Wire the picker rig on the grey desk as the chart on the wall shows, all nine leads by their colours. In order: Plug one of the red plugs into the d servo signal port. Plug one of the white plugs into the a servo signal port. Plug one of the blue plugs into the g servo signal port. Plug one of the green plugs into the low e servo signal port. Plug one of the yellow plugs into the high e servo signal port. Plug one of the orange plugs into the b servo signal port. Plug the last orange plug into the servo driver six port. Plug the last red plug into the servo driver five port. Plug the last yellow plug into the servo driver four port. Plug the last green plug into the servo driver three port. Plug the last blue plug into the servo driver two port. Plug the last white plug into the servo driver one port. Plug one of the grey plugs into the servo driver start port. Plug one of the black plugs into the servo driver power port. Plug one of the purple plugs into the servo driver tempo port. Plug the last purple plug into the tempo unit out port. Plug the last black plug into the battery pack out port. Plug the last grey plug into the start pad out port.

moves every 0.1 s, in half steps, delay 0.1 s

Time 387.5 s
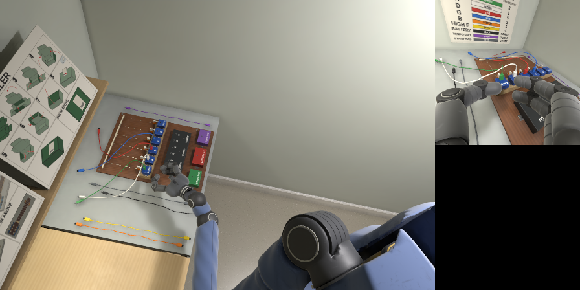C556 R477856441438540568568485572019t500478659i515521661m485520660e524820268

R517488472478516485500e438444464
R516488474478514485500
R516488474475514485500
R515490475475512485500e440452491
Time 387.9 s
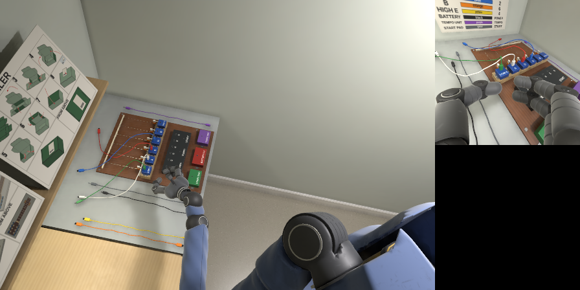C556 R480855436450556566574488566019t500478659i515521661m485520660e513809262

R513492477478506485500e438454502
R513494480480502487500e435456514
R512494481481500488500e440462524
R511496483482498487500e448472533
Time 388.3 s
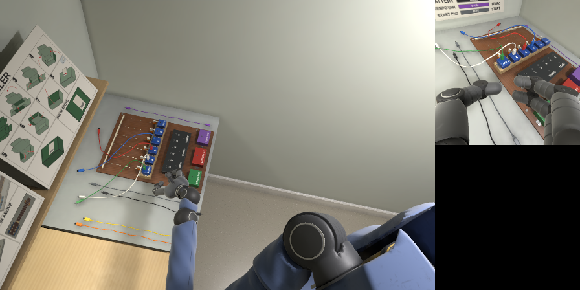C556 R483854431458569558575491565019t500478659i515521661m485520660e501800263

R512496481481498485500e462490541
R515496481481498485500e471500555
R513496480480496487500e459494568
R511496480480494487500e438478582
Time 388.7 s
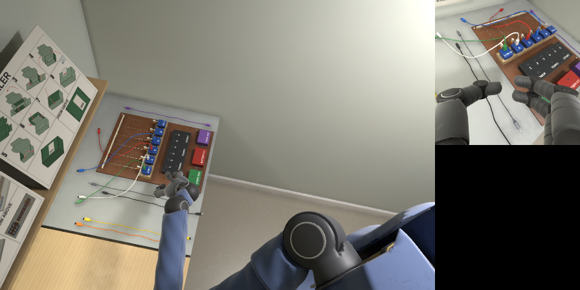C556 R486854426464579549574492567019t500478659i515521661m485520660e494798271

R509498478478494485500e424460591
R510500477478492485500e424454594
R512498478478492485500e424446594
R515498475475490485500e408416600
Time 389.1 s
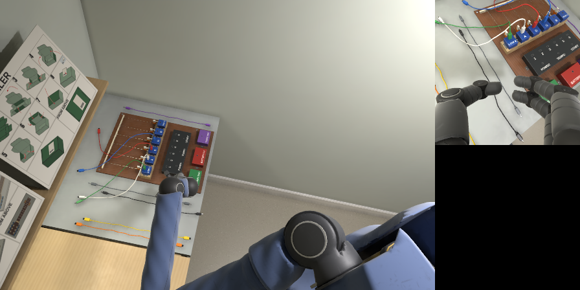C556 R488854422468587539570494571019t500478659i515521661m485520660e484793282

R514498473474488484500e392376605
R516498471472488483500e395356605
R521502460475482485500e412358590
R538508432484468488500e429360565
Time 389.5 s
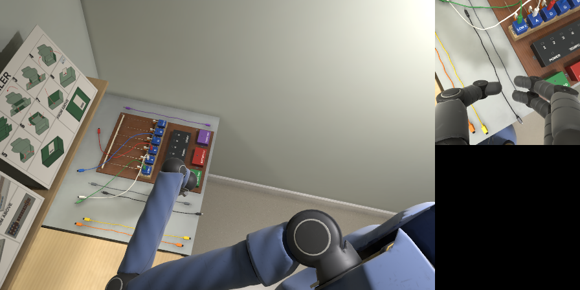C556 R491855415476595520563499577019t500478659i515521661m485520660e461764303

R553518407492454488500e444362546
R558526399497446486500e455372537
R554530403499446486500e475418515
R542530425498456487500e494480486
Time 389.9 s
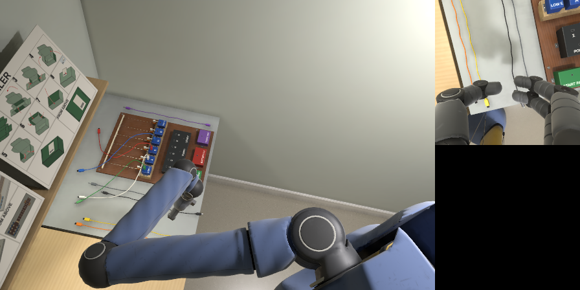C556 R502860396479597509534499594019t500478659i515521661m485520660e452739311

R532530445498466487500e507520463
R528528455498472487500
R528534455498472487500
R528550455498470485500
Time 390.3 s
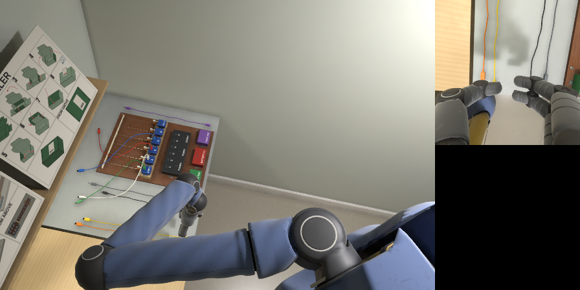C556 R508867384486599504510497599019t500478659i515521661m485520660e454744302

R522564461498474482500
R515562475496482483500e536568435
R507548490498490487500
R503532497500496492500
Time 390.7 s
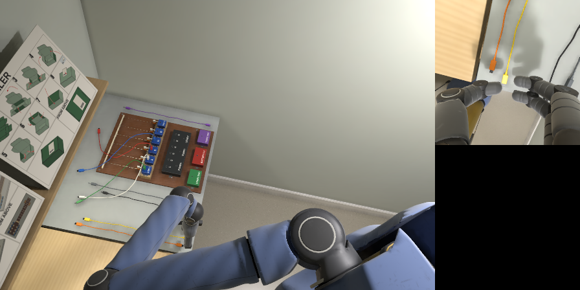C556 R512878378496600501494499600019t500478659i515521661m485520660e459754292

R501516499498498496500
hold
R503498500
hold
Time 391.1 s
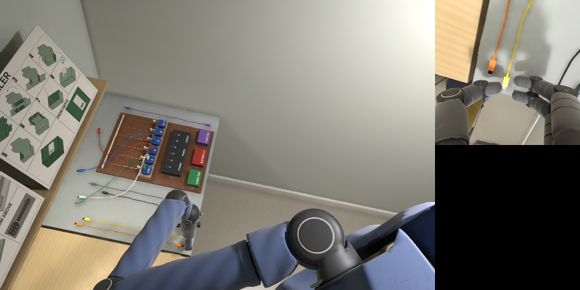C556 R512883378500600500491500600019t500478659i515521661m485520660e461759289

hold
hold
hold
R504498501
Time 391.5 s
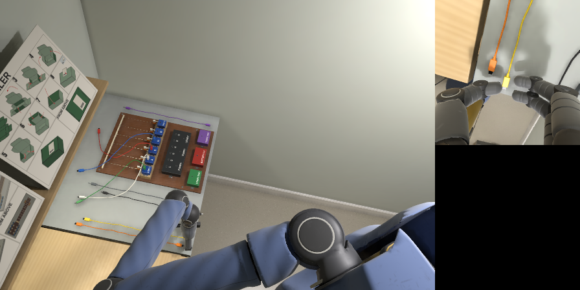C556 R512883377500600500491500600019t500478659i515521661m485520660e461759289

hold
hold
hold
R513476498502504504500
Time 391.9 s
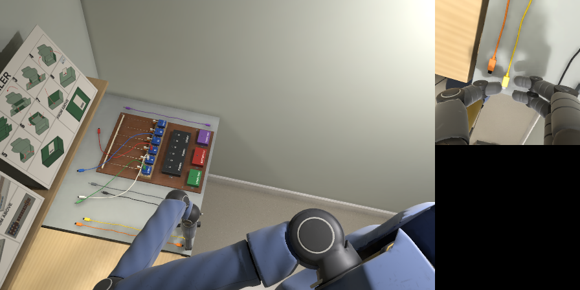C556 R512883378500600500491500600019t500478659i515521661m485520660e461759289

R522454496502508507500
R531436496500512508500
R534430496502514510500e476458546
R535428497500514511500e461426581
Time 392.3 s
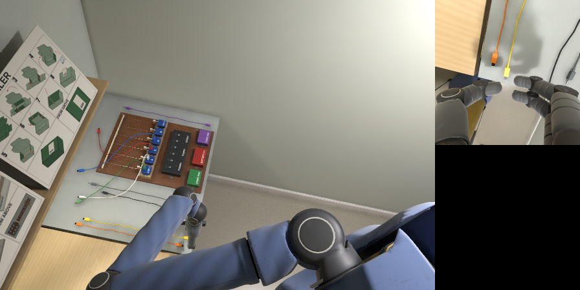C556 R517873377495600501498499600019t500478659i515521661m485520660e459755292

R537430496499512510500e460416602
R532440497499512510500e465416606
R528454496499510507500e477428596
R520466496499506504500e487450564
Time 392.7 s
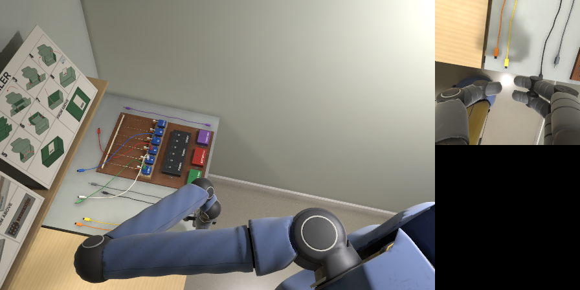C556 R523860376488599503507498600019t500478659i515521661m485520660e452739311

R514478497e494474533
R507490495500502500500
hold
R503498500
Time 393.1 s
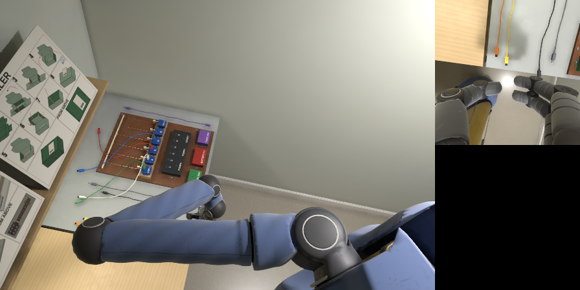C556 R525857376487599503509498600019t500478659i515521661m485520660e450732320

hold
hold
hold
R491516498500496497500
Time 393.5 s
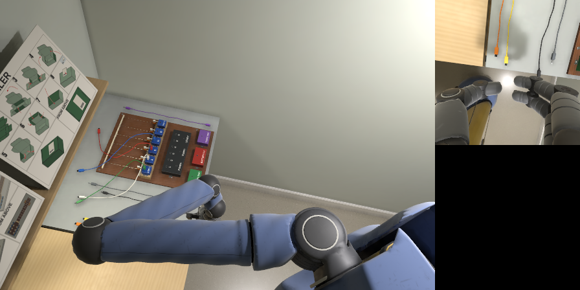C556 R525857376487599503510498600019t500478659i515521661m485520660e450732321

R479538499500492494500
R470554500500488492500
R467560500500488492500
R467566500500488489500
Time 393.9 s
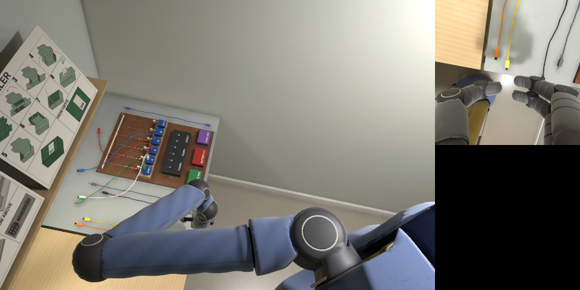C556 R519868376492600501502499600019t500478659i515521661m485520660e452739308

R469564501500486489500
R476554502500488492500
R482542502501492493500e521542451
R489528500501494496500e523548448
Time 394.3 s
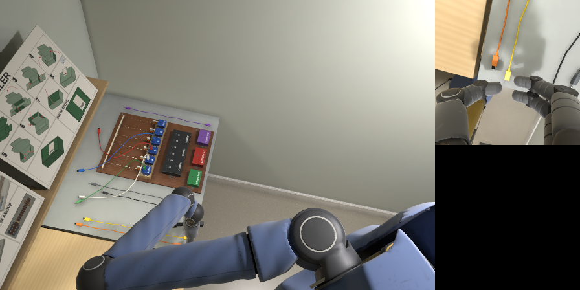C556 R513880377499600500494500600019t500478659i515521661m485520660e456747297

R493516499501496499500e521540460
R499506499e511522480
hold
hold
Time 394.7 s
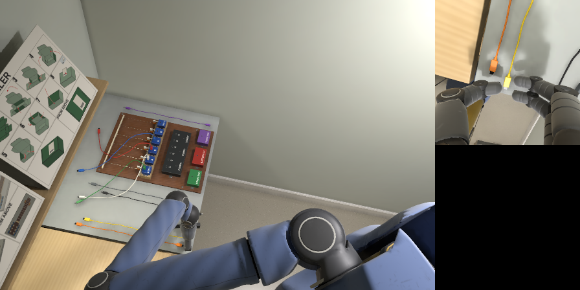C556 R512883377500600500492500600019t500478659i515521661m485520660e458753291

hold
hold
R499500499
R496502499
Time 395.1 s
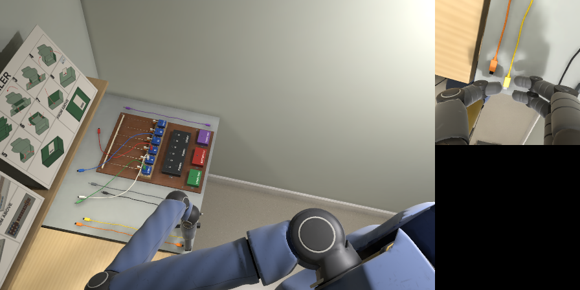C556 R512883377500600500492500600019t500478659i515521661m485520660e458753291

R494504497
R493504499
R493502499500502500500
R493502499
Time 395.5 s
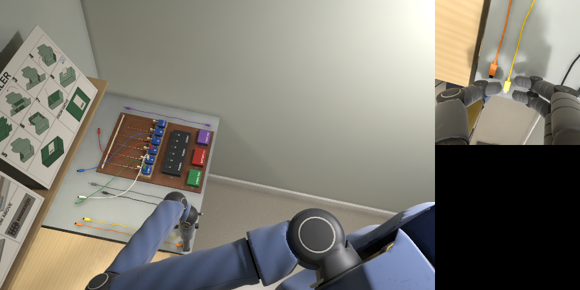C556 R510884377500600500492500600019t500478659i515521661m485520660e459753291

R493504499
R496504499
R500504500
R506504500
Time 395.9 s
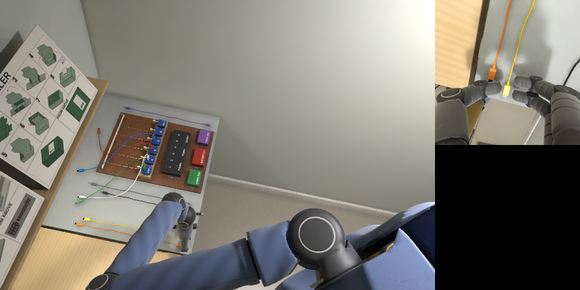C556 R508886377500600500493500600019t500478659i515521661m485520660e459753290

R507504498e508518497
R507504498e514526488
R507506498e518532484
R507506498e518532487
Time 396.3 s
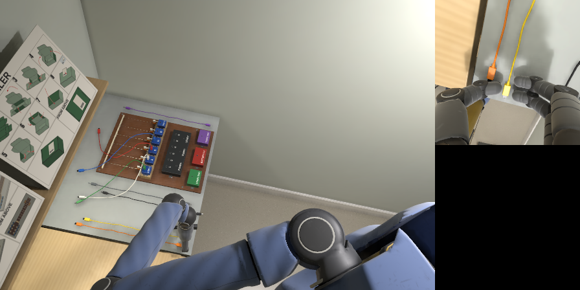C556 R509887377500600500493500600019t500478659i515521661m485520660e460756289

R507506501e513526495
R506504500e507514501
R506506500
R506506500
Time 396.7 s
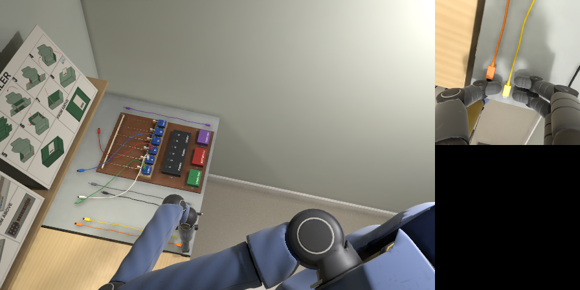C556 R510889377500600500493500600019t500478659i515520661m485520660e463761287

R501496499m500501500
hold
hold
hold
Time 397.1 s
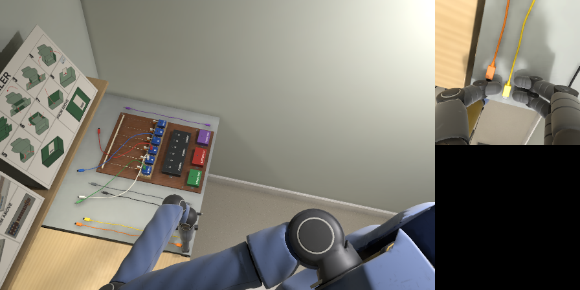C556 R510889377500600500493500600019t500478658i515520660m485520660e463761286

hold
hold
hold
hold
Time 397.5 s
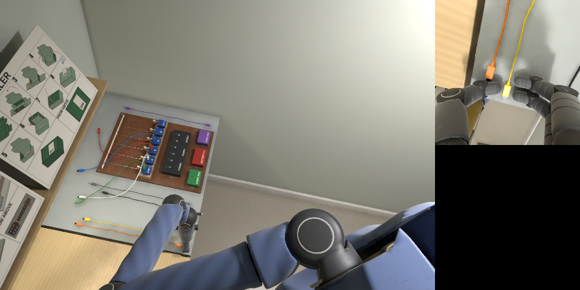C556 R510889377500600500493500600019t500478658i515520660m485520660e463761286

R503500500
Rt500504500i500495500m500496500
R503502497t500505500i500495500m500495500
Ri500495500m500495500
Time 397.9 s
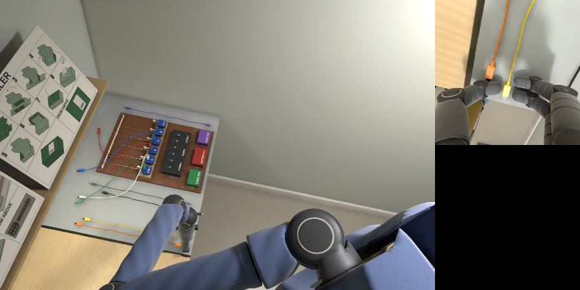C556 R510889377500600500493500600013t500481658i515517660m485517660e463761286

Rt500503500i500495500m500495500
Rt500503500i500495500m500495500
Rt500498500i500495500m500495500
Rt500500499i500499500m500499500
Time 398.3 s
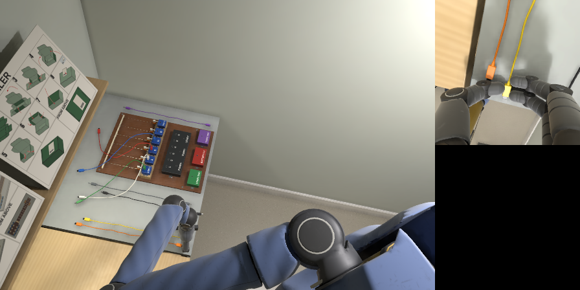C556 R510889377500600500493500600008t500482658i515512660m485513660e463761286

Rt500503499i500498499m500498499
Rt500506498i500497498m500497498
hold
hold
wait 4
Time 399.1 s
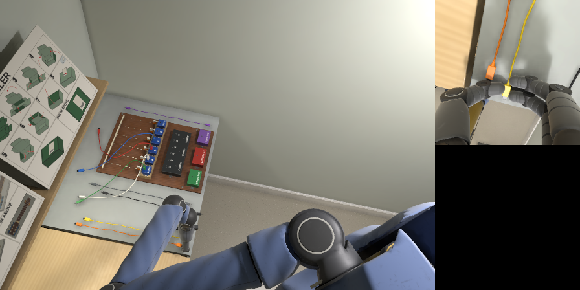C556 R510889377500600500493500600006t500484658i515512659m485513659e463761286

hold
R503500500
R503496500
R503492500
R503486500i500497499m500497499
R501480499t500503499
R501476499i500498499
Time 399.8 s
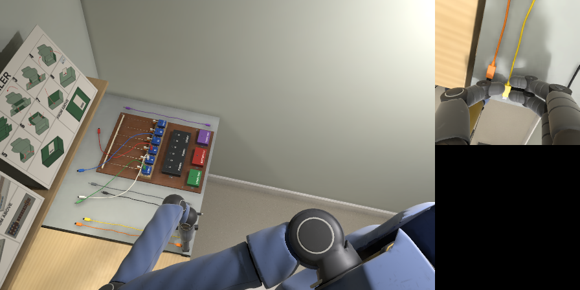C556 R510888377500600500493500600006t500484658i515512659m485513660e463761286

R503476500
R503484500
hold
hold
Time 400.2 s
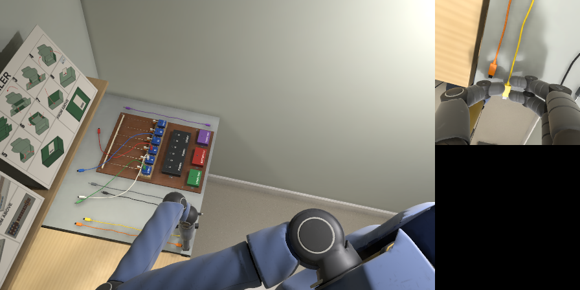C556 R510884377500600500493500600006t500484658i515512660m485513660e462758286

R496472499504510504500
R489444500510518509500
R479420499513524518500
R469408501517526523500e487432464
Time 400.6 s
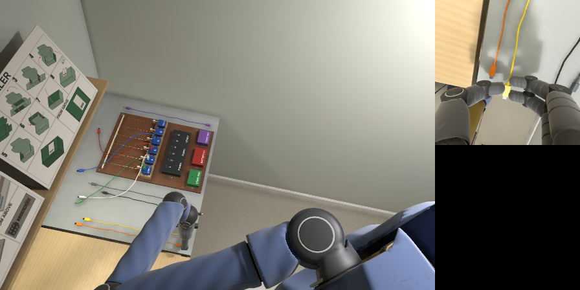C556 R508877377496600505502495600006t500484658i515512660m485513660e460751282

R458398505518524530500t500504498i500497499
R446394505520520537500t500505498m500496499
R439396507520516540500i500496499
R437402507521512542500m500495498
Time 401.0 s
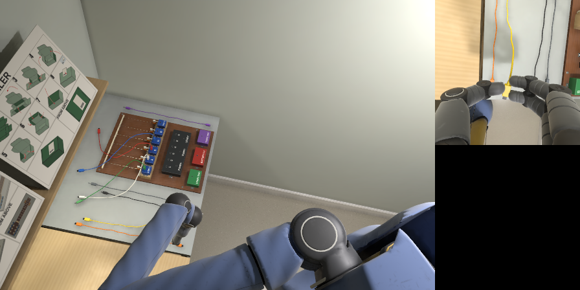C556 R497855378475595520521485597006t500484658i515512660m485513660e459737272

R441418508520508537500e539490408
R451436506515504531500t500505497i500496498e546516406
R456446506515502528500e566536393
R462454506512500525500e576556388
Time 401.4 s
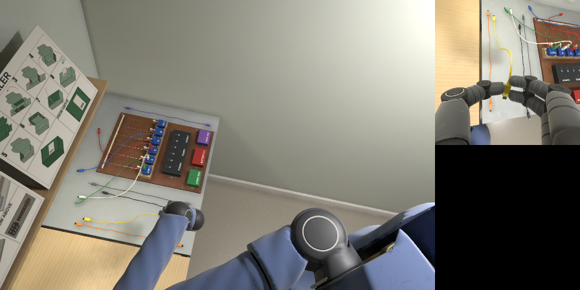C556 R484840380455583533530480593005t500484659i515512660m485513660e467736254

R469460504511500521500e582562396
R476468505509500517500
R476470505511500515500
R475468507511498515500
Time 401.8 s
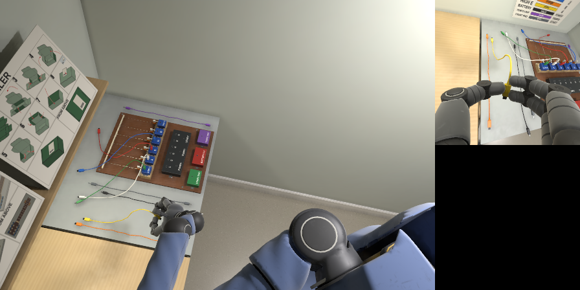C556 R477833381445574538533478592005t500484659i515512660m485513660e481747237

R473468505511498515500
R473468505509500517500
R469468504509500517500e554558477
R466470501511498518500e528542496
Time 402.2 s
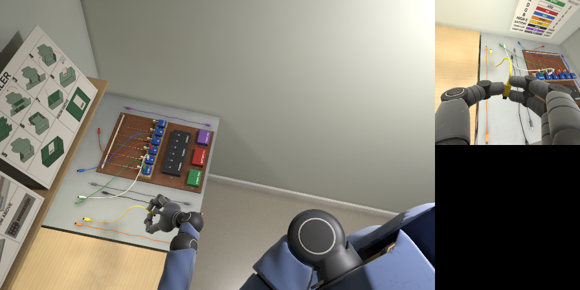C556 R472827382438567541534477591005t500484659i515512660m485513660e494759229

R463472501512496517500e512534508
R465474503511496518500e515542511
R466474504509496517500e523552510
R462470503509494519500e532564510
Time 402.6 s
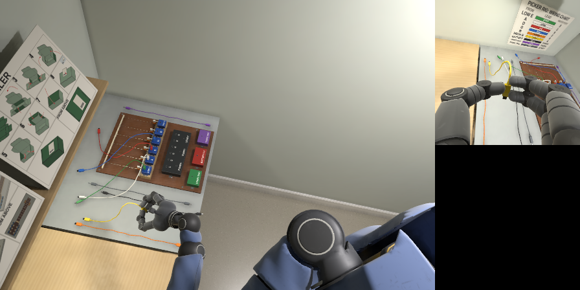C556 R464821383431557544536474590005t500484659i515512660m485513660e495764231

R439456507515492528500e533574517
R415440509518488533500e524568527
R401434512518486533500e506550535
R400430514512486528500e485526540
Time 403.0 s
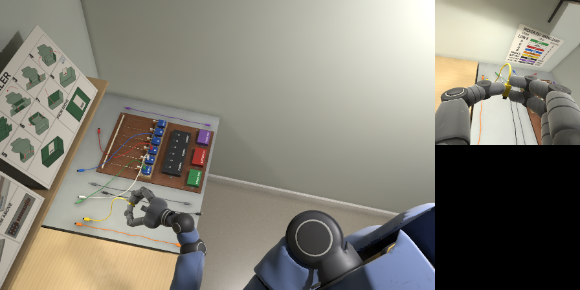C556 R449810385420540545535471589005t500484659i515512660m485513660e499774235

R400428514504488520500e462496541
R407428512496488513500e448472536
R434440510493492505500e460470523
R459454506491494498500e471464508
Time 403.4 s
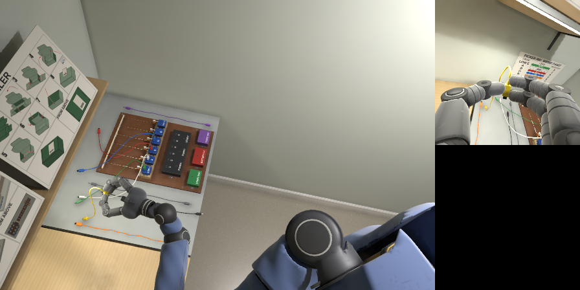C556 R428796388412529538531474591005t500484658i515512660m485513660e490770241

R472464504488496495500e473454497
R473464505487498493500
R479470508488498492500e504494490
R489476509490500493500e532546494
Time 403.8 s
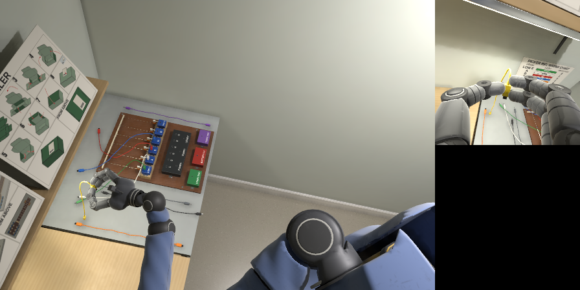C556 R421789390413536533528481594005t500484658i515512660m485513660e486762241

R494484500491500495500e552582499
R497486500493500493500e560606515
R498482509493502493500e563626541
R496484502491502495500e566638564
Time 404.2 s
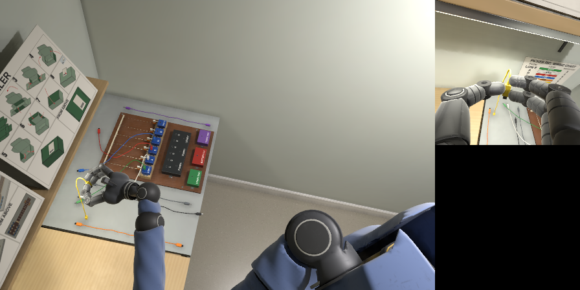C556 R419785391414542530527485595005t500484658i515512660m485513660e495780244

R494488497491500495500e566638582
R496486504491500495500e555628605
R498482511493502496500e549616624
R497486503493500496500e549604630
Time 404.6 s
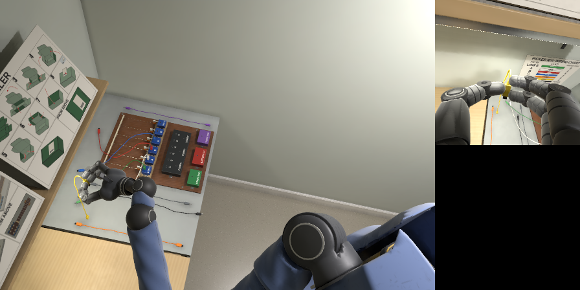C556 R417783392417547529527490596005t500484658i515512660m485513660e509808265

R498492490493498496500e553590628
R505490491496500496500
R514486499499502499500
R522480512500504500500
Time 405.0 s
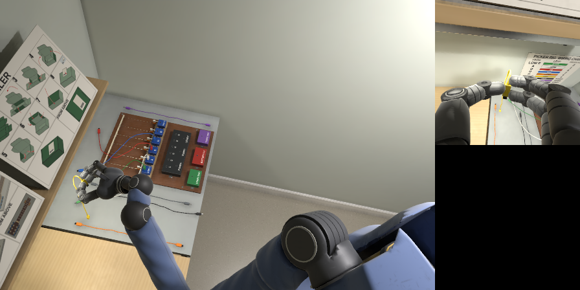C556 R417783390419551528528492596005t500484658i515512660m485513660e524828294

R523472513501506501500
R525474520501508501500
R524472525501510501500
R522472523501510501500
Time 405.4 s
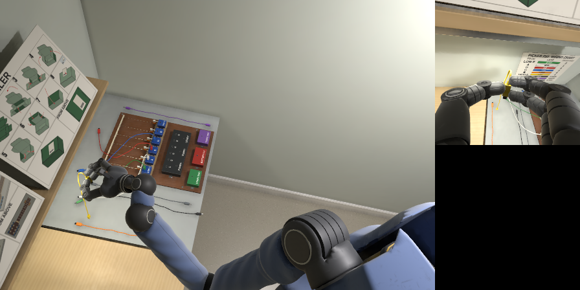C556 R421779393420550533533491594005t500484658i515512660m485513660e538836326

R525472526501508501500e561498673
R525468526501508501500e554482656
R525468526501508501500e554468656
R525466526503510503500e550454649
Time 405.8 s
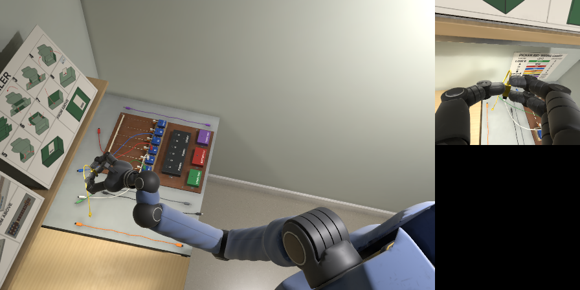C556 R425776399422549539540489591005t500484658i515512660m485513660e555832370

R525466529503510503500e548446634
R525464534503512503500e544442617
R527466536503512503500e542438604
R527466536504512504500e540438589
